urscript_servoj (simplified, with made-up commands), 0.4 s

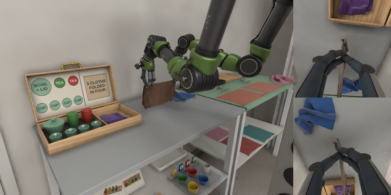R joints -14 11 102 -10 -74 -166, 580 -112 1028, 0 0 -100, -100 1 0, 0, tips 0 -9 144, 12 3 146, -12 3 146. L joints -15 11 102 -11 -74 -164, 579 105 1025, 0 0 -100, 100 2 0, 0, tips 0 8 145, 12 -5 147, -12 -3 147. Torso joints 768. Base. Camera -192 709 1290, 75 -58 -32, -61 -79 -1
right: servoj([-0.2511, 0.1956, 1.7871, -0.1737, -1.2989, -2.8930])
right: rq_move(255)
right: set_thumb([0.000, -0.009, 0.144])
right: set_index([0.012, 0.003, 0.146])
right: set_middle([-0.012, 0.003, 0.146])
left: servoj([-0.2685, 0.1981, 1.7773, -0.1887, -1.2966, -2.8698])
left: rq_move(255)
left: set_thumb([0.000, 0.008, 0.145])
left: set_index([0.012, -0.005, 0.147])
left: set_middle([-0.012, -0.003, 0.147])
set_torso([0.768])
set_base([0.000, 0.000, 0.0000])

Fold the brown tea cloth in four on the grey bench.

right: servoj([-0.2469, 0.2186, 1.7431, -0.1720, -1.2780, -2.8932])
right: set_thumb([0.000, 0.012, 0.133])
right: set_index([0.012, -0.012, 0.138])
right: set_middle([-0.012, -0.013, 0.137])
left: servoj([-0.2611, 0.2195, 1.7366, -0.1846, -1.2767, -2.8731])
left: set_thumb([0.000, -0.016, 0.132])
left: set_index([0.012, 0.013, 0.137])
left: set_middle([-0.012, 0.017, 0.136])
set_base([0.000, 0.000, -0.0003])
